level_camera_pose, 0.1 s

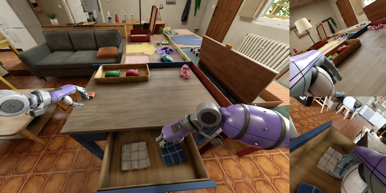R 111 467 162, 0 100 0, -99 0 -13, 47, tips 15 16 125, 23 78 125, 6 77 126, -10 40 66. L -308 358 327, 25 93 27, -32 34 -89, 26, tips 15 -26 124, 21 -67 126, 4 -68 125, -13 -68 122. Base. Head -5 45. Camera 1265, 0 71 71, 100 0 0
R528617291500600500401500487047t500500500i500500500m500500500r500500500 L423590332525593527468534411026t500500500i500500500m500500500r500500500 B500500500 E500500

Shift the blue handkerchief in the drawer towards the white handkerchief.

R528624290500600500401500486047i500500501r500500499 Lt501501500m500499500 E500501
